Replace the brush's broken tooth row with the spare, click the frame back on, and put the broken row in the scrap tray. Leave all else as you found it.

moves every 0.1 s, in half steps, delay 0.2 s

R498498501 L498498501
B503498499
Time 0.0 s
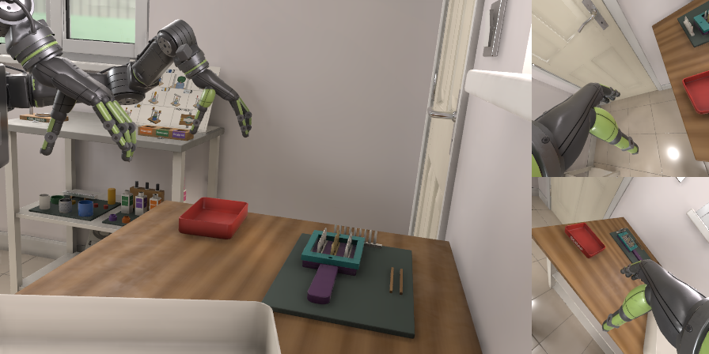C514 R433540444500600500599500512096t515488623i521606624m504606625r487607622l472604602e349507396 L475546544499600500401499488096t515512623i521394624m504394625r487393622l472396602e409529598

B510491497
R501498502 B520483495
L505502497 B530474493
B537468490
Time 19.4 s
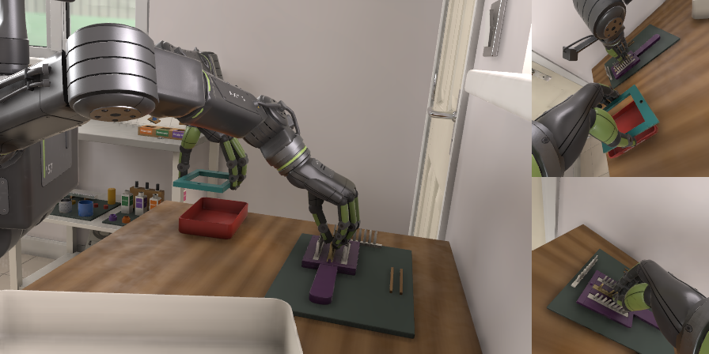C514 R531571452514599507597488477000t515539625i521554626m504552626r487553623l473554610e456509394 L475558480500600500404500526084t515501625i521403625m504403625r487403622l472407607e461516563

Rt501509496
Rt501509497i500495498m500499499r501497499l500499500
Rr501497499
hold
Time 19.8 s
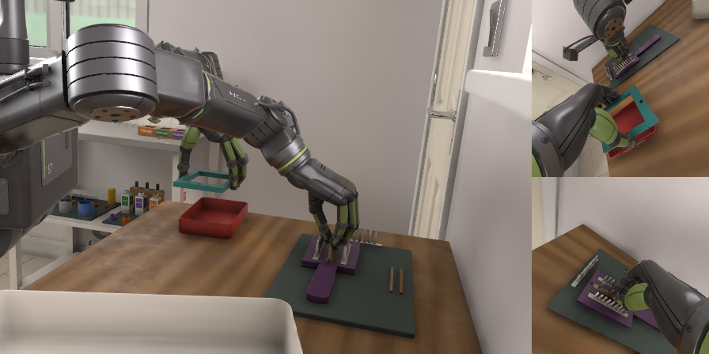C514 R531571452514599507597488477000t515541624i521554625m504551625r487553622l472551609e456509394 L475558480500600500404500526084t515501625i521403625m504403625r487403622l472407607e461516563

hold
hold
hold
R498490501
R499474503
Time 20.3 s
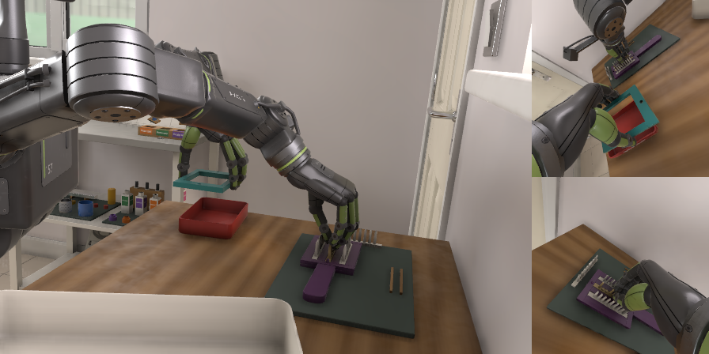C514 R531571452514599507597488477000t515541624i521554625m504551624r487552622l472550609e456509394 L475558480500600500404500526084t515501625i521403625m504403625r487403622l472407607e461516563

R496456498
R491440489e481474489
R478446467501498502500e467478469
R458472437e452496438
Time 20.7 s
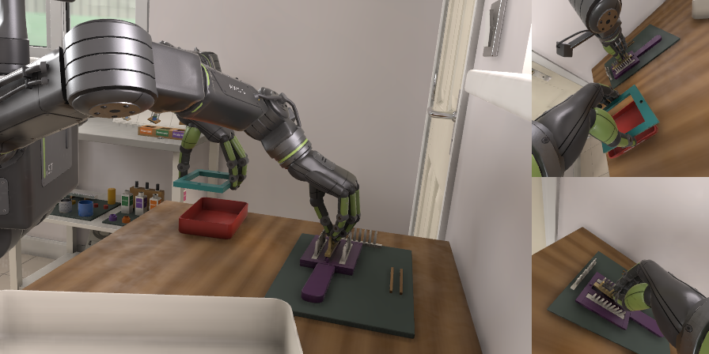C514 R531565452514599507597488477000t515541624i521554625m504551624r488551622l472550609e454505392 L475558480500600500404500526084t515501625i521403625m504403625r487403622l472407607e461516563

R444496415501496504500e439514418
R441502407501496504500e431522416
R443512413502496506500 Lt503450492i499531500r500508501
R452528427502496506500
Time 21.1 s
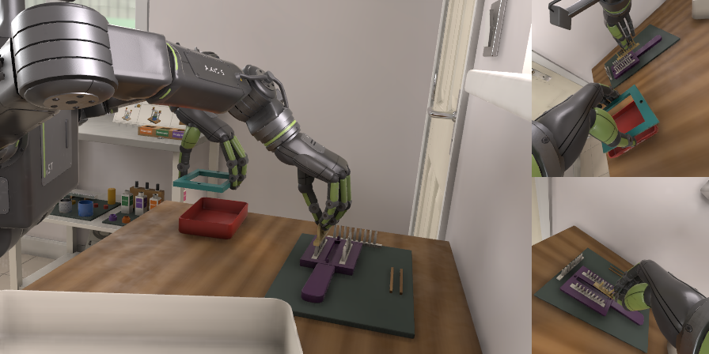C514 R522560437512599508597490479000t515541624i521554625m504551624r488551622l472550609e441507377 L475558480500600500404500526084t515501625i521403625m504403625r487403622l472407607e461516563

R461540444499496506500
R473540463
R485534481
R493528493 Lt501451493i500530500m500516500
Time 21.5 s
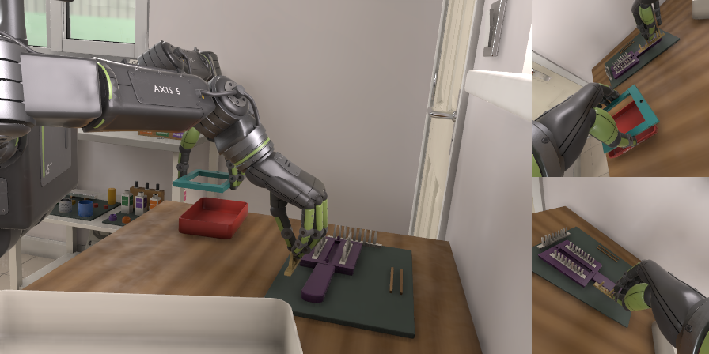C514 R512567423508599509598494482000t515541624i521554625m504551624r488551622l472550609e431515366 L475558480500600500404500526083t516501625i521403625m504403625r487403622l472407607e461516563

R497518499
R498506501501500502500 Lt501452494m500515500
R498500501
R498498501500500500500
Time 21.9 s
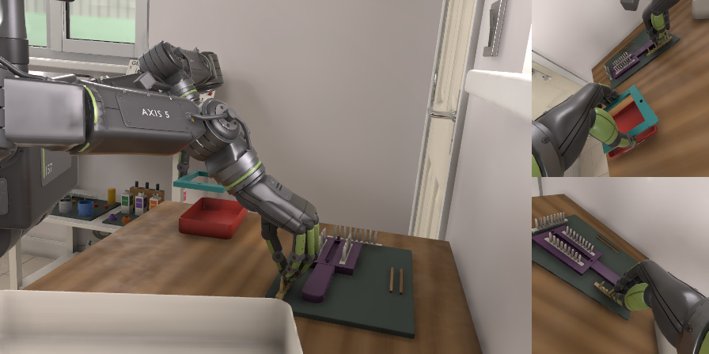C514 R511573421508599509598494482000t515541624i521554625m504551624r488551622l472550609e430517365 L475558480500600500404500526083t516501625i521403625m504403625r487403622l472407607e461516563

hold
Lt500450493m501516499
hold
hold
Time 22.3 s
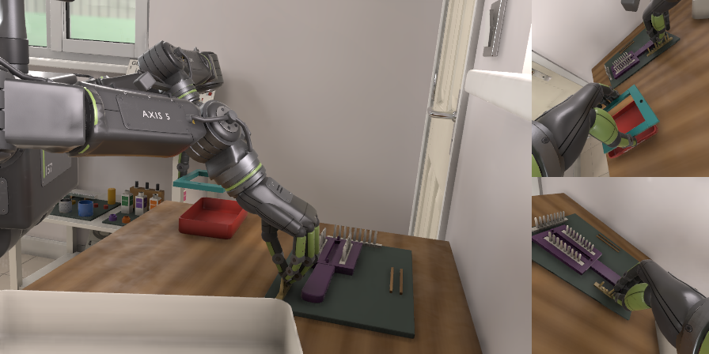C514 R511573421507599509598495482000t515541624i521554625m504551624r488551622l472550609e430517365 L475558480500600500404500526084t516501625i521403625m504403625r487403622l472407607e461516563

Rt500504499i500497499
Rt500501500i500499500r500500501
Rt500498500i500502500m500502500r500502500l500502500
Rt500496500i500504500m500505500r500505500l500505500
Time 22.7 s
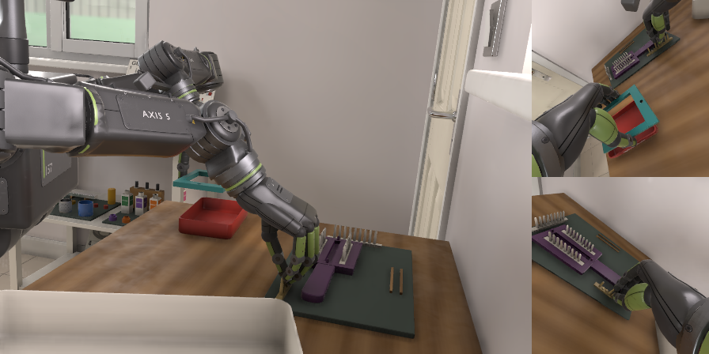C514 R511573421507599509598495482000t515540624i522555625m504551624r488551622l472550609e430517365 L475558480500600500404500526083t516501625i521403625m504403625r487403622l472407607e461516563

R498498501t500494500i500506500m500508501r500509499l500509500
Ri500504500l501507500
Rm500504501l500507500
Rm500502501l500505500
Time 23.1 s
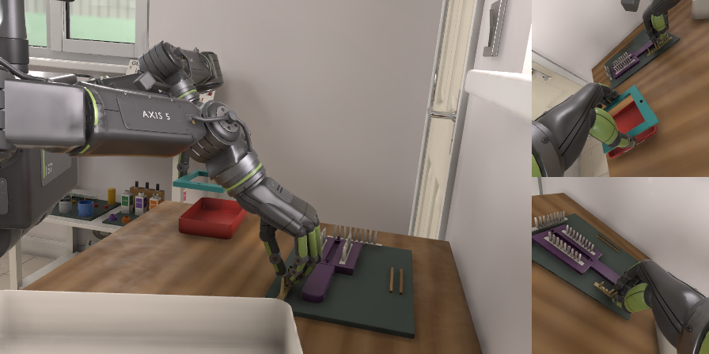C514 R511573420507599509598495482009t515534624i521560625m504558625r488559622l473558609e430517365 L475558480500600500404500526083t516501625i521403625m504403625r487403622l472407607e461516563

hold
hold
R499486503
R502466506e499482506 Li499531500r501507501
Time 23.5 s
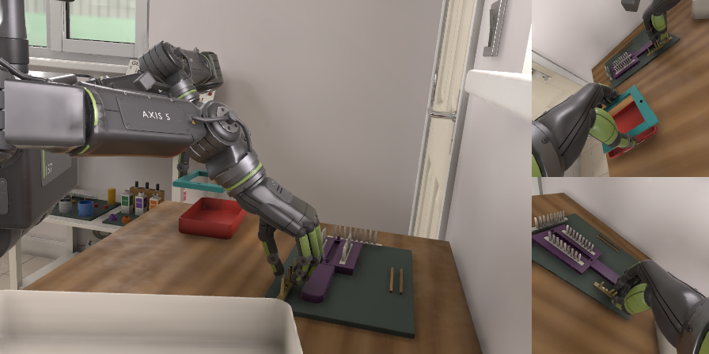C514 R511573420507599509598495482011t515534624i521560625m504560626r487561622l473563609e430517365 L475558480500600500404500526083t516501625i521403625m504403625r487403622l472407607e461516563

R506460508499492498500
R512470511499480498500
R517482515502472499500
R522492519502466499500
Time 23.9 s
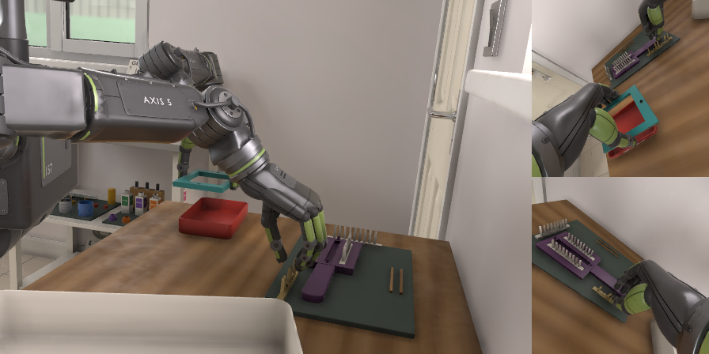C514 R513567422507599509599494488011t515534624i521560625m504560626r487561622l473563609e430514366 L475558480500600500404500526083t516501625i521403625m504403625r488403622l472407607e461516563

R523494521502464499500
R524494522501464497500
R524494522501464497500
R524496522501464497500
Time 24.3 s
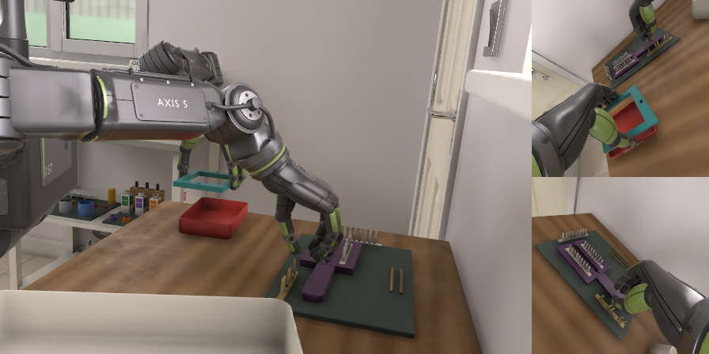C514 R518566426505599512599494514011t515534624i521560625m504560626r487561622l473563609e433515367 L475558480500600500404500526083t516501625i521403625m504403625r488403622l472407607e461516563

R526496521501464497500e524502515
R526494521502466499500
R524494522502466499500
R523496521501464497500
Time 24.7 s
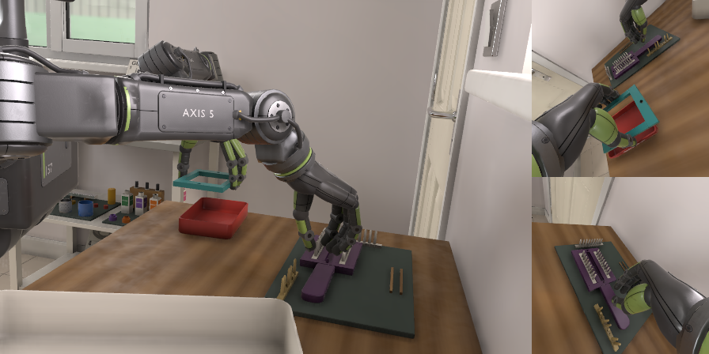C514 R524565430502599514592492539011t515534624i521560625m504560626r487561622l473563609e438516370 L475558480500600500404500526083t516501625i521403625m504403625r488403622l472407607e461516563

R525496520501464497500
R526496521501464497500
R524496522501464497500
R524494522501464497500
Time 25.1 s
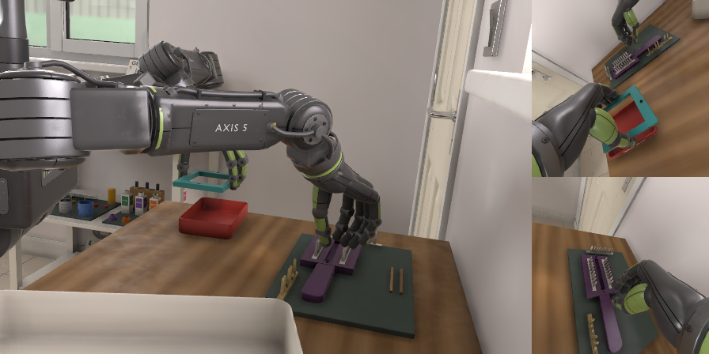C514 R529565435500599515578491562011t515534624i521560625m504560626r487561622l473563609e446521375 L475558480500600500404500526083t516501625i521403625m504403625r488403622l472407607e461516563

R524494522501464497500
R524496522501464497500
R526496521501464497500e546510558
R526496521501464497500
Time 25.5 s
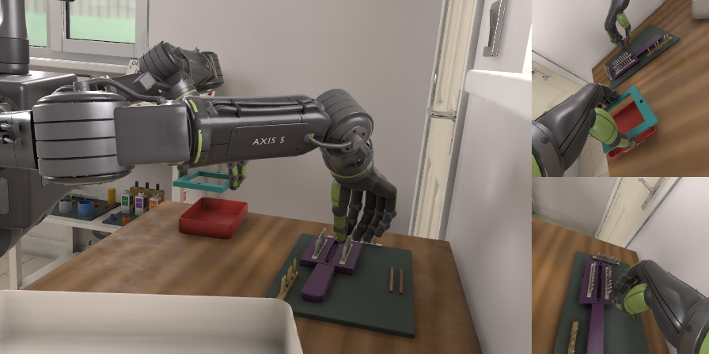C514 R535564439497599515558490580011t515534624i521560625m504560626r487561622l473563609e455525384 L475558480500600500404500526083t516501625i521403625m504403625r488403622l472407607e461516563

R523494521501468497500
R517496518502474499500
R510496512502482499500
R504498507499490498500
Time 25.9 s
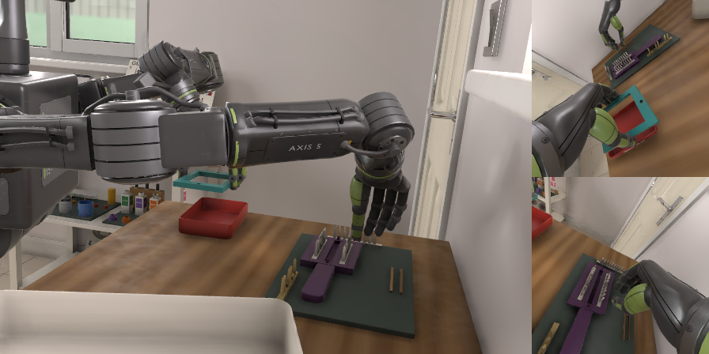C514 R540564443494599515538488592011t515534624i521560625m504560626r487561622l473563609e464527398 L475558480500600500404500526083t516501625i521403625m504403625r488403622l472407607e461516563

R502496503499494498500
hold
hold
hold
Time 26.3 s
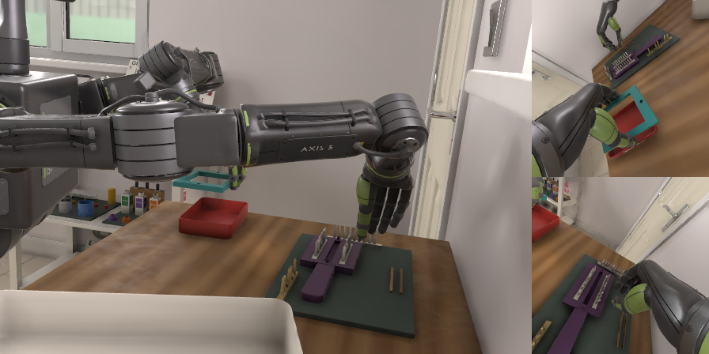C514 R541564444494599515532487594011t515534624i521560625m504560626r487561622l473563609e466527403 L475558480500600500404500526083t516501625i521403625m504403625r488403622l472407607e461516563

B500500505
B500500519
B500500537
B500500550
B500500553
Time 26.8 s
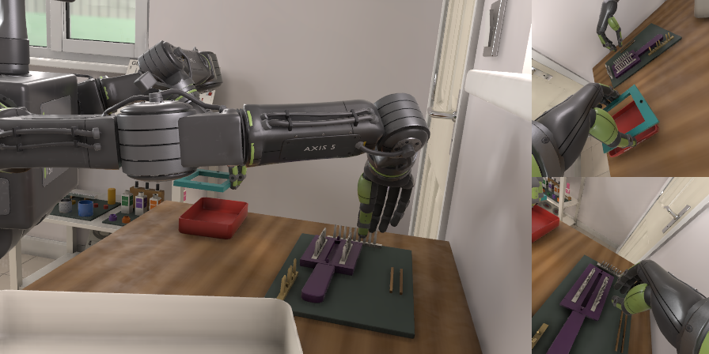C514 R543564450494599515529487595011t515534624i521560625m504560626r487561622l473563609e470527408 L475558484500600500403500523083t516501625i521403625m504403625r488403622l472407607e457516567

R496498502 B500500546
B500500529
hold
hold
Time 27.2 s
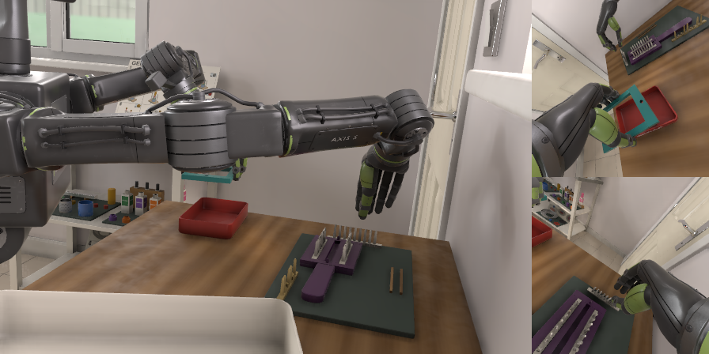C514 R546564474492599514515488598011t515534624i521560625m504560626r487561622l473563609e480527420 L474558498500600500400500509083t515501625i521403625m504403625r488403622l472407607e445516577

hold
hold
hold
R493508488500502500500
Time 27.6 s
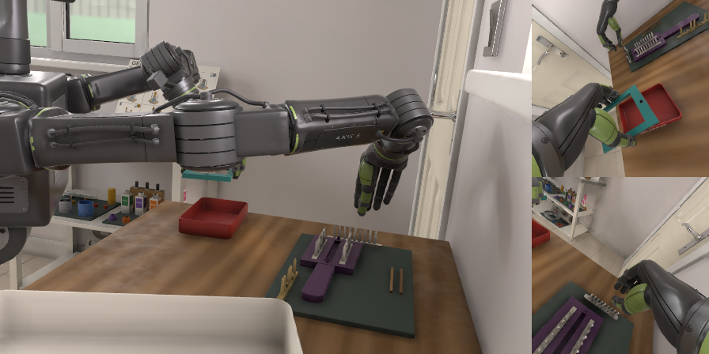C514 R546564474492599514514488598011t515534624i521560625m504560626r487561622l473563609e480527420 L474558498500600500400500508083t515501625i521403625m504403625r488403622l472407607e446516577

R488520472
R491528473500502500500
R493528488500502500500
R495526498
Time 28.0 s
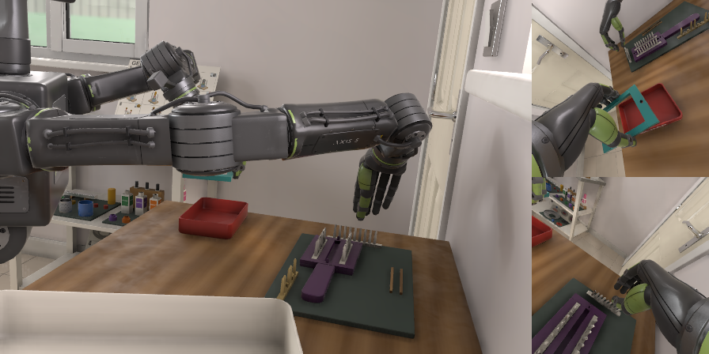C514 R545567471492599514515488598011t515534624i521560625m504560626r487561622l473563609e479529414 L474558498500600500400500508083t515501625i521403625m504403625r488403622l472407607e446516577

R498518501
R499510503
R498504501
hold
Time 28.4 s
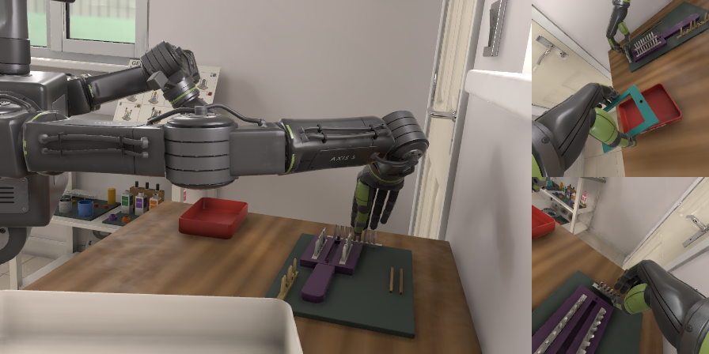C514 R545572470492599514516488598011t515534624i521560625m504560626r487561622l473563609e479532413 L474558498500600500400500508083t515501625i521403625m504403625r488403622l472407607e446516577

hold
hold
hold
R497496503
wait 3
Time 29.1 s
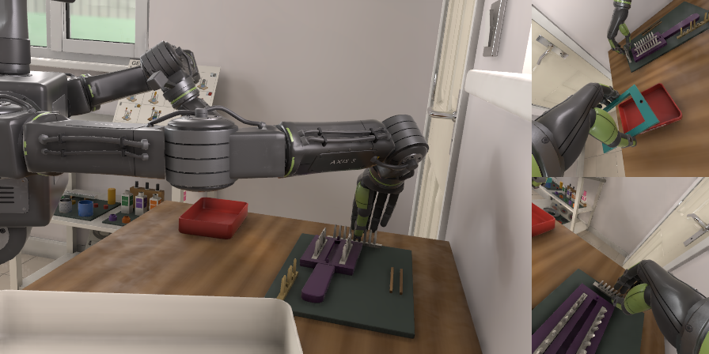C514 R545573470492599514516488598011t515534624i521560625m504560626r487561622l473563609e479532413 L474558498500600500400500508083t515501625i521403625m504403625r488403622l472407607e446516577

Rt500505500i500495500m500494500r500495500l500496500
hold
Rt500505500i500495500m500494500r500495500l500496500
Rt500505500i500495500m500495500r500495500l500496500
Rt500505500i500495500r500495500l500496500
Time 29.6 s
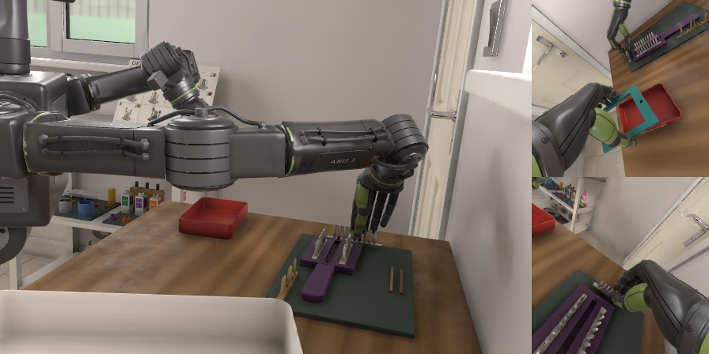C514 R545573470492599514516488598002t515538624i521556625m504554626r487556622l472559609e479532413 L474558498500600500400500508083t515501625i521403625m504403625r488403622l472407607e446516577

Rt500502499i499499499m500499499r500493500l500492500 Lt500450493i499532500r501506500
Rt500506497i499497498m501498498
Rt501511495i499495497m501497497
Rt501513495i500493497 Lr500508501
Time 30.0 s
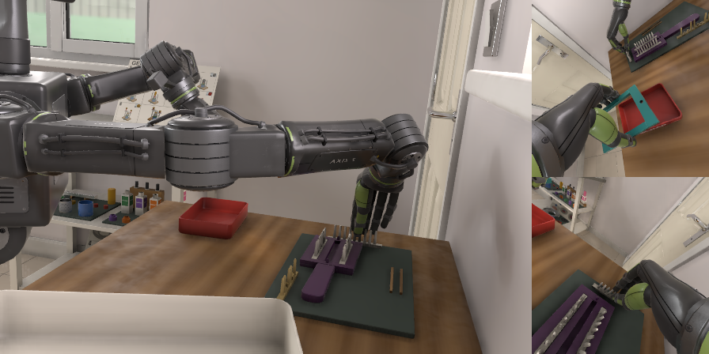C514 R545573470492599514516488598000t515539624i521554625m504552625r487549622l472551609e479532413 L474558498500600500400500508083t515501625i521403625m504403625r488403622l472407607e446516577

Rm500497499r500498499
Rt501509497i499494498m500498500
Rt500508497i499495498
R496486502
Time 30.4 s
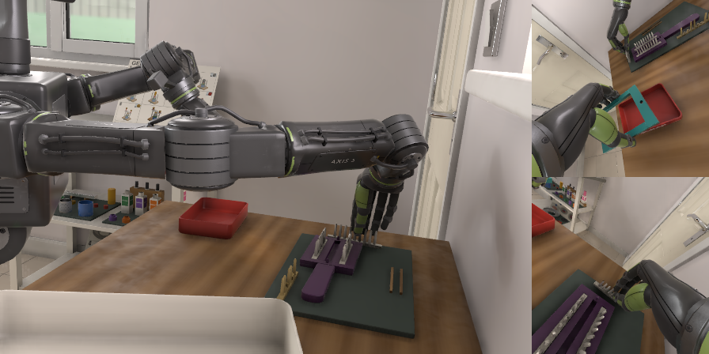C514 R545573470492599514516488598000t516540624i521554625m504552625r487548622l472550609e479532413 L474558498500600500400500508083t514501625i521403625m504403625r488403622l472407607e446516577

R496466502i500494498
R497452503499506498500
R497456503499518498500
R497464503497528499500e484470468
